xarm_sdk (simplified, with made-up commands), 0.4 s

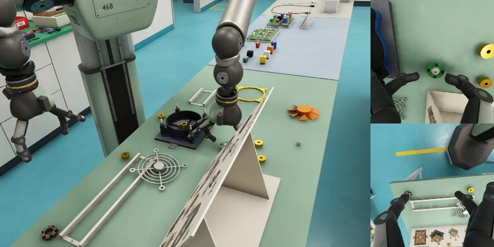R 366 -388 164, -1 0 -100, -41 91 1, 97, tips 0 -60 145, 23 103 129, 0 55 146, -23 103 129. L 537 45 23, -5 -3 -100, 90 43 -6, 47, tips 0 33 129, 23 -112 120, 0 -32 130, -23 -102 130. Base. Camera 1059 -461 573, -68 49 -54, 62 78 -8
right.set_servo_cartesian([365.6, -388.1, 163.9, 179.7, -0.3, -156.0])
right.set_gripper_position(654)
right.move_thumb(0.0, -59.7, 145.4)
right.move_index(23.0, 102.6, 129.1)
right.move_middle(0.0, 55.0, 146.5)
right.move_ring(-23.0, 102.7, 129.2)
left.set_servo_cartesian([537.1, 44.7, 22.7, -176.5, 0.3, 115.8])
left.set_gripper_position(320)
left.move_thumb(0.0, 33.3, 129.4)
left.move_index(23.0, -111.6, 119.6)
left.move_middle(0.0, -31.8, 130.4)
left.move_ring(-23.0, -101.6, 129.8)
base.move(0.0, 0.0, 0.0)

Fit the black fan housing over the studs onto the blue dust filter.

right.set_servo_cartesian([366.6, -387.1, 164.2, 179.7, -0.4, -156.0])
right.set_gripper_position(474)
right.move_thumb(0.0, -48.7, 145.1)
right.move_index(23.0, 103.3, 128.6)
right.move_middle(0.0, 37.1, 137.6)
right.move_ring(-23.0, 102.3, 129.8)
left.set_servo_cartesian([538.8, 51.3, 9.6, -179.6, 0.2, 114.6])
left.set_gripper_position(323)
left.move_thumb(0.0, 33.8, 129.5)
left.move_index(23.0, -98.8, 132.5)
left.move_middle(0.0, -32.6, 130.5)
left.move_ring(-23.0, -101.8, 130.2)
base.move(-0.1, -0.1, 0.0)
